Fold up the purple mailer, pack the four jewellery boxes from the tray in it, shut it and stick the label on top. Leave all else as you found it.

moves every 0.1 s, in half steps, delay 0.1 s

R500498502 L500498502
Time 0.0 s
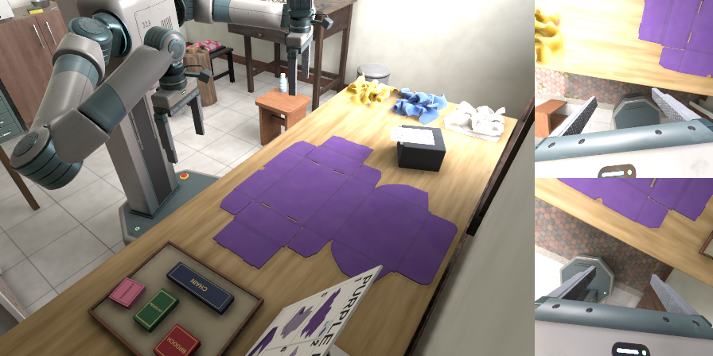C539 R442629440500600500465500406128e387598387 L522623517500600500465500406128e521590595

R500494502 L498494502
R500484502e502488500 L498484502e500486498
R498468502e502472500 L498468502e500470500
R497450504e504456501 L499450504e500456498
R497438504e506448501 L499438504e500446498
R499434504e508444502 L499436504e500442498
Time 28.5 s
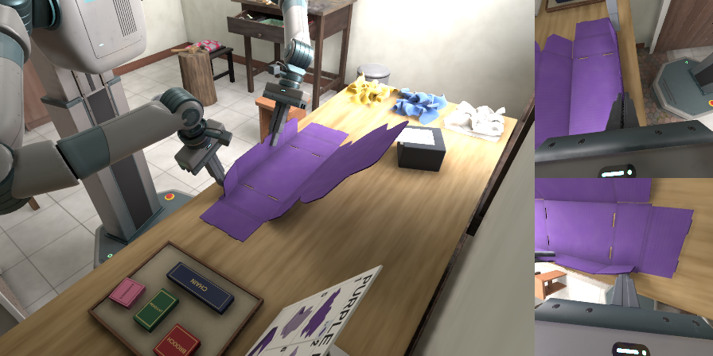C539 R471647420518595526444531423000e386586359 L498645463468584455418500558003e510557572

R596500520
R583498544
R568496560
R543496571
R524498578
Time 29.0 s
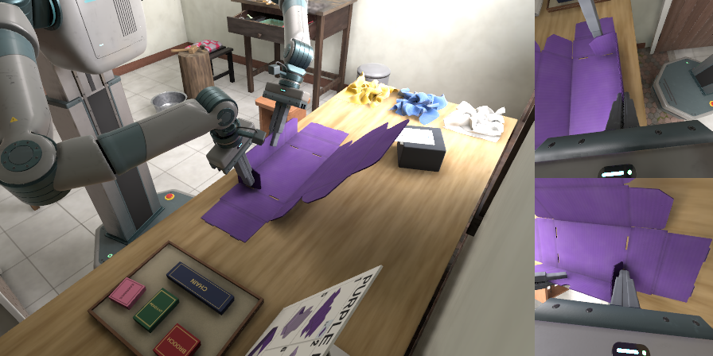C539 R486647426517595525444531423000e401588367 L498645463468584455418500558003e510557573

R504498576
R489498569
R485498548
R492498523
R511498486505500497500
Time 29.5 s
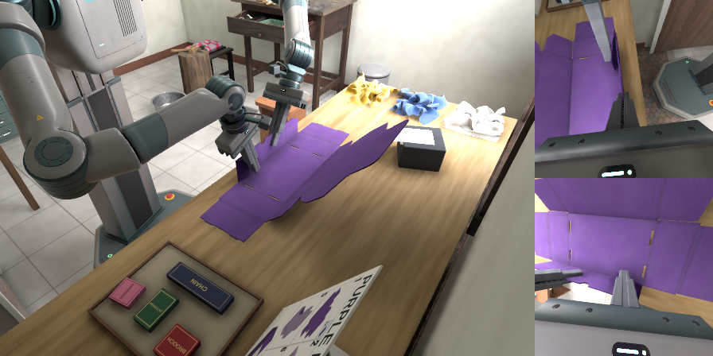C539 R486647438518595525444531423000e406590371 L498645464468584455419500558003e510557572

R532498449509500494500
R544496409514500489500
R544494376521500486500
R524494356526500483500
R499494347528500479500
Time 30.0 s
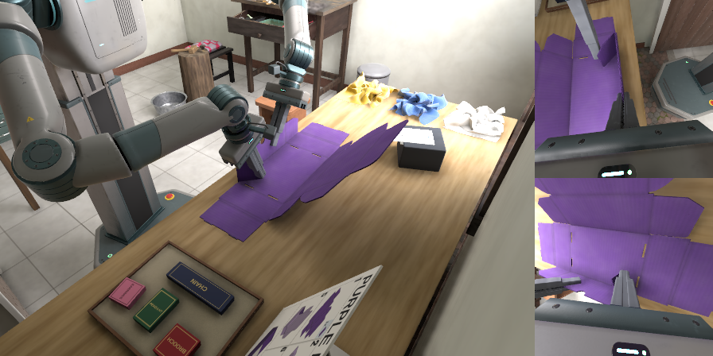C539 R493647425523592533446540426000e398589365 L498645464468584455419500559003e510557572

R478496347529502477500
R471500352529502475500
R498518361529502477500
R532538374526500481500
R566548409521500484500
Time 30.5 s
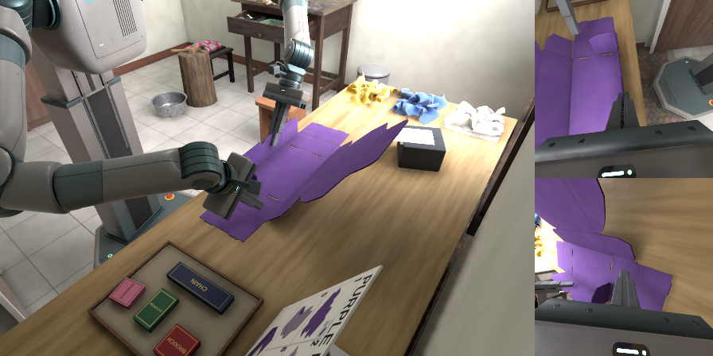C539 R491648395536579550454562436000e382590359 L498645464468584455419501558003e510557573

R583548449515500487500
R580536499508502491500
R563516534503502494500
R525494560497502495500
R486468575491500496500
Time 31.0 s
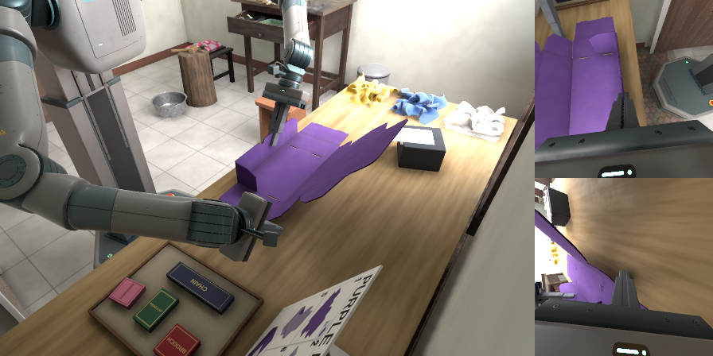C539 R503653386542571557458571443000e393594366 L497645463469584455419501558003e510558572

R461446586474500499500
R455428587457502500500
R469438598447504502500
R495454603441506501500
R525474594443508501500
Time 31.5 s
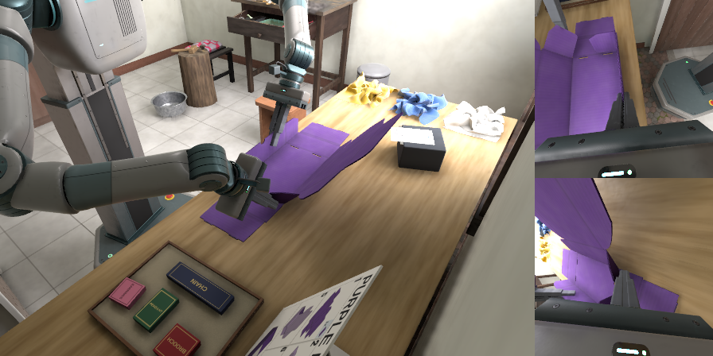C539 R498643406542584535457552426000e388587360 L498645464468584456419500559003e510558573

R545486582449510502500
R543494553463508501500
R527494530
hold
hold
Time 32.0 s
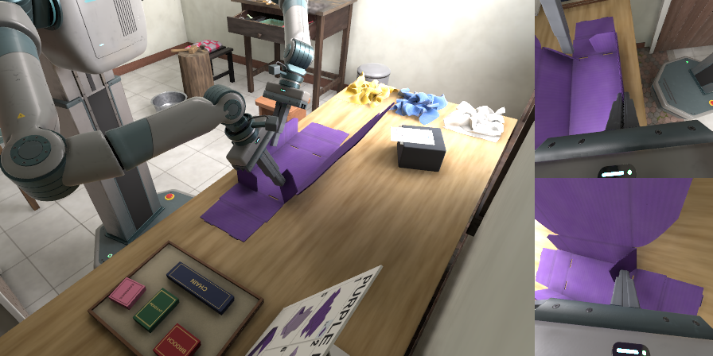C539 R505642416542590512453533418000e402586366 L498645464468584455419500558003e510557572

hold
hold
R520514512492502500500
R541528522485504503500e556516545
R551540522483506503500e565520555
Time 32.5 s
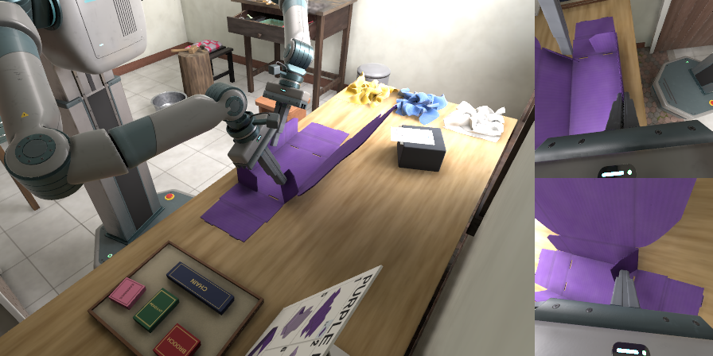C539 R506643417542590509452531418000e406587369 L498645464469584455419501558003e510557573

R548540515487504504500e556518549
R531528506
R514512501498504502500
R494480501500516502500
R475452501501534504500
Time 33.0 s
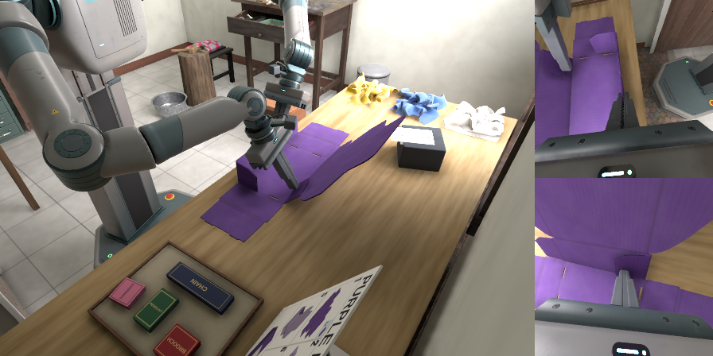C539 R513649419540592502449524417000e413589375 L498645464468584455419500558003e510557572

R463428501506554509500
R458418498512570512514
R462422495517580518510
R469430492521584518518
R478436490524584521500
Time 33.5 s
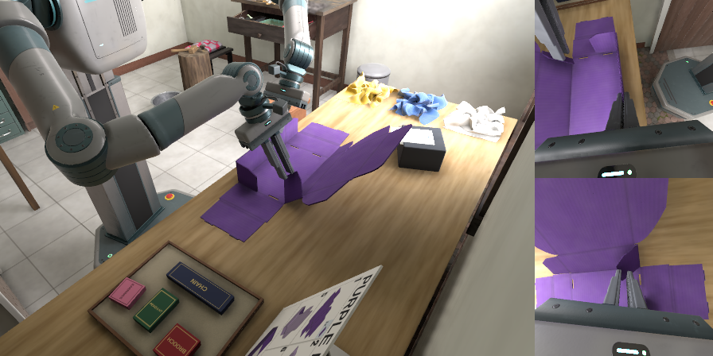C539 R507635419532594494419524446010e417585376 L498645464469584455419501558003e510557572

R480440490526584521521
R482448486524584521500e530470512
R487460483523586521514e527460505
R492478476519586520500e526452501
R500496469514586521511e526456505
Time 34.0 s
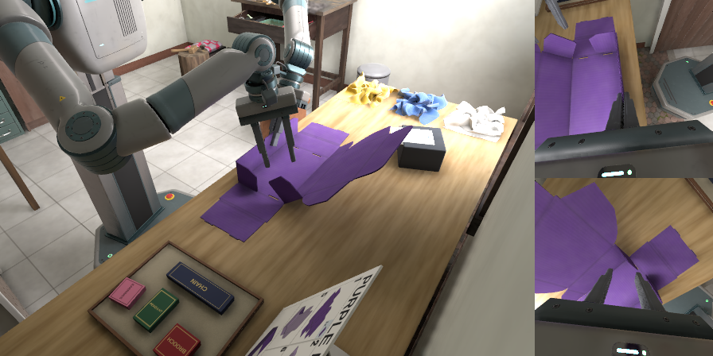C539 R504625416515599496401516504053e422579377 L498645464468584455419500558003e510557572

R504514466510584520500
R508526467509578518511
R505544474508560514500
R501554482504540509500
R498550491
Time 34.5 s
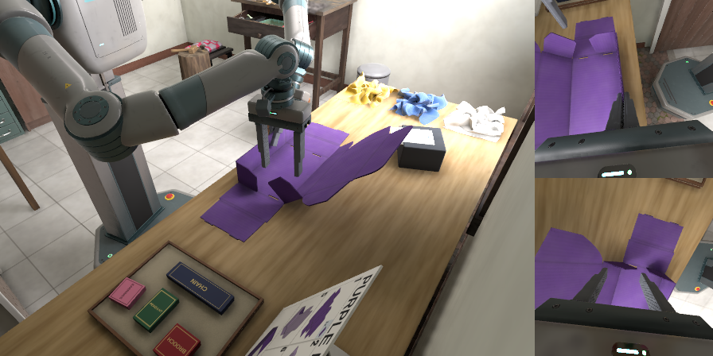C539 R505630410501600500416501554075e426577380 L498645464468584455419500558003e510557572

R494536501
R484514511
R469498523
R457490531500500500500e487500485
R449490535e484492479
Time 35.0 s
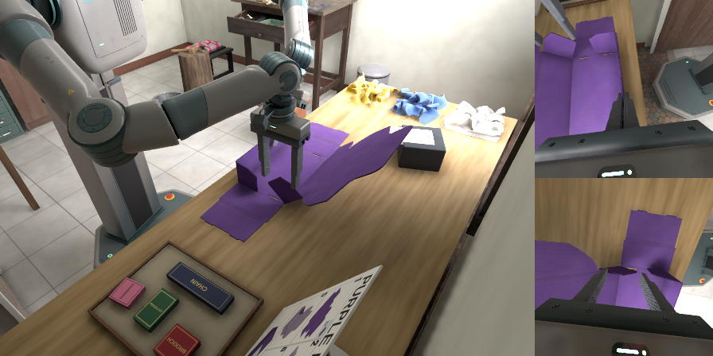C539 R502635411500600500419500559076e424580379 L498645464468584455419500558003e510557572

R446496537e482494478
R446502538
R451510533
R460514529
R472516519
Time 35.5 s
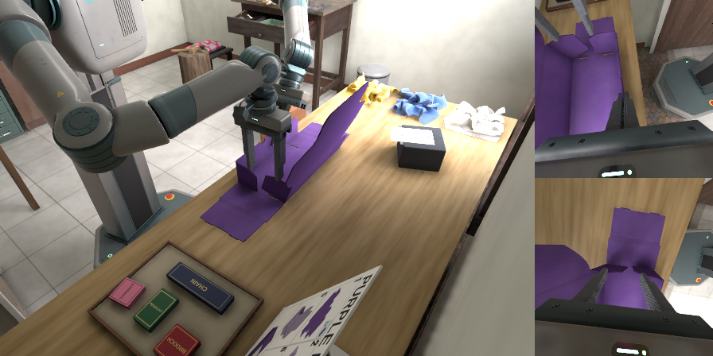C539 R493635418500600500419500559076e420580376 L498645464468584455419500558003e510557572

R481514513
R491514506
R493514503502500500495
hold
hold
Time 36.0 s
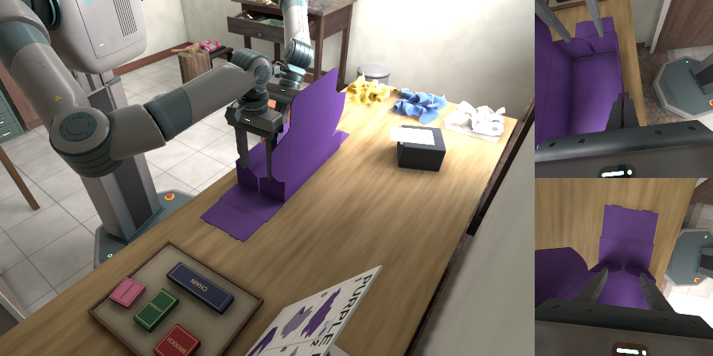C539 R490637421500600500419500559070e418582375 L498645464468584455419500558003e510558572

hold
L498504500500500500517
hold
hold
hold
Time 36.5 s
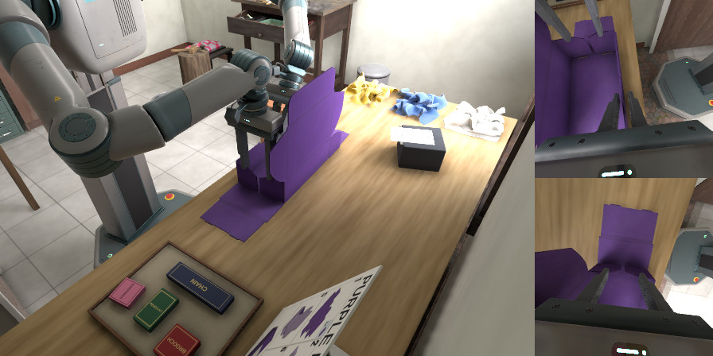C539 R490637421500600501419500559070e418582375 L498646464468584455419500558020e510558572

L502494502
L511468516
L521440528502498498500
L528422524510490488500e505428515
L531418510521480477496e510396481
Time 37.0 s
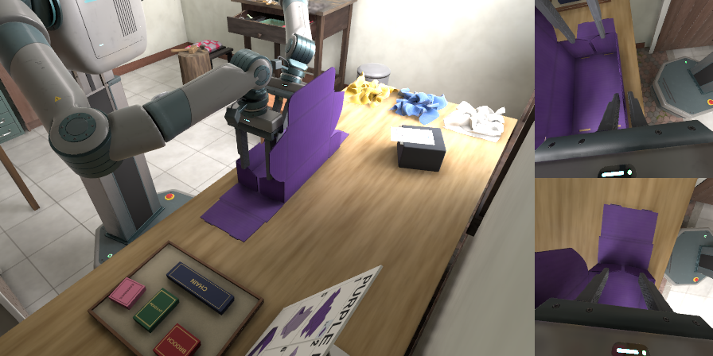C539 R490637421500600501419500559070e418582375 L500639467470585456418501557020e510553576

L540408483527468464500
L558400462527454454493
L585394441516444448500
L602398426504438446500
R498510498 L604410422495442450500
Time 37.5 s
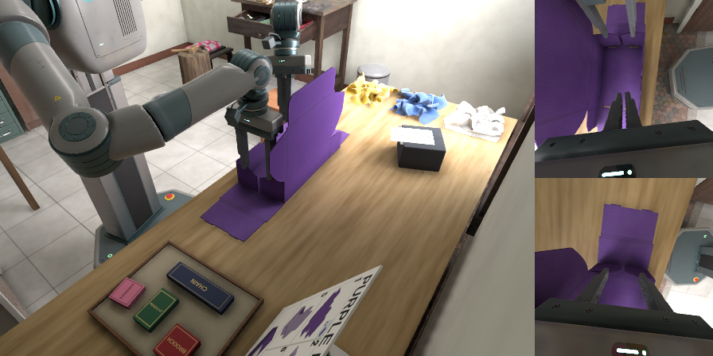C539 R490637421500600501419500558070e418581375 L513621460508593466407520531008e511528563

L597426427491448460493e491454417
L595452429490456476500e493480421
L599476427489460494500e496508426
L601504428490456510500e497532420
L599526429490450522500e497554420
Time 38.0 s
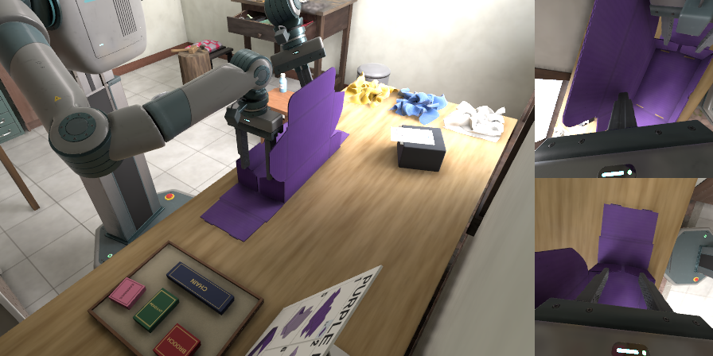C539 R490637421500600501419500559071e418582375 L533612445532589468406534500000e509524547

L590548436490446529500e494570413
R496512499500500502500 L578566446490444531500e491576411
L561576459491446527500e489582419
L546578470494450523500e485578430
L530568481493458517500e490562447
